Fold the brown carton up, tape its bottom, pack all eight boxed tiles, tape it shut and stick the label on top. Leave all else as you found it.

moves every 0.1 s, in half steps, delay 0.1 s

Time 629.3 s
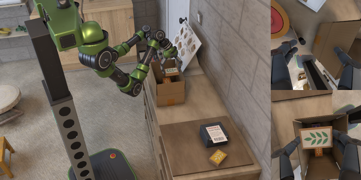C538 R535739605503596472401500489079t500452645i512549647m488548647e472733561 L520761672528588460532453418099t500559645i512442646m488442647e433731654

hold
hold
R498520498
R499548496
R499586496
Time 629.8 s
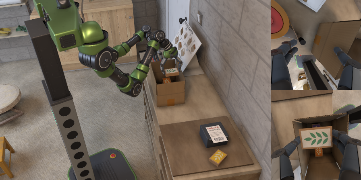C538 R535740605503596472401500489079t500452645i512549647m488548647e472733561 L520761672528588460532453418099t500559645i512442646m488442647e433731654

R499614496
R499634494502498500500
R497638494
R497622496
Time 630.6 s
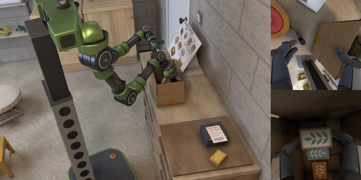C538 R535777604503596472401500489079t500452645i512549647m488548647e464740551 L520761672528588460532453418099t500559645i512442646m488442647e433731654

Rt500499500i500501500m500501500
R498502498t500498500i500502500m500502500
Rt500497500i500503500m500503500
Rt500497500i500503500m500503500
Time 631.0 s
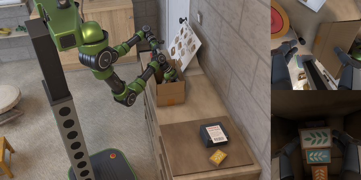C538 R535780604503596473401500488083t500450645i512550647m488550647e463741550 L520761672528588460532453418099t500559645i512442646m488442647e433731654

Ri500502500m500502500
Rt500498500i500501500
R500496498t500495500i500503500m500503500
R500474498i500504500m500504500
R500446498i500503500
R500406498
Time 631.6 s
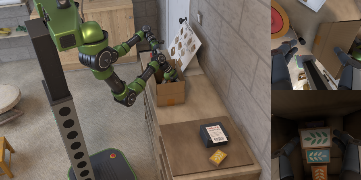C538 R535779604503596473401500488092t500445645i512554647m488554647e463741550 L520761672528588460532453418099t500559645i512442646m488442647e433731654

R500374498t500499500
R500350498
R501342494500502500500t500498500i500502500m500501500
R515360481509514503500
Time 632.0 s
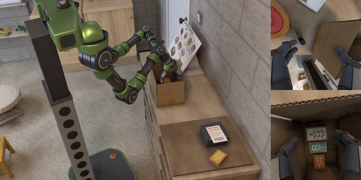C538 R535761604504596473401501488095t500443645i512555647m488556647e466739554 L520761672528588460531453418099t500559645i512442646m488442647e433731654

R535392466519532503500i500501500
R563440441537556504500
R588478421552578506500
R604500408563594504500
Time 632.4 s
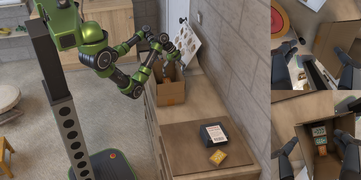C538 R540741600499599483400500504097t500442645i512557647m488557647e474734557 L520761672528588460531453418099t500559645i512442646m488442647e433731654

R609502409569602503500
R606496416573606502500
R603490422575606500500
R599482427575608500500
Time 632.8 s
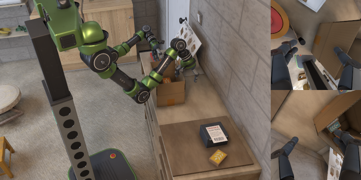C538 R558741587499597524418485555097t500442645i512557647m488557647e484734546 L520761672528588461532453418099t500559645i512442646m488442647e433731654

R598478429575608500500
R597474427575608502500
R595472426576608504500
R592470420574610508500
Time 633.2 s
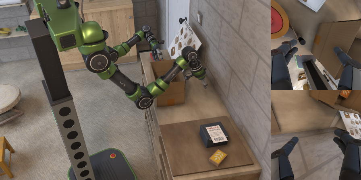C538 R576738576525578557463453580097t500442645i512557647m488557647e488734535 L520761672528588460532453418099t500559645i512442646m488442647e433731654

R587472415573610512500
R580478408572610517500
R571486403572608521500
R562498397571608523500
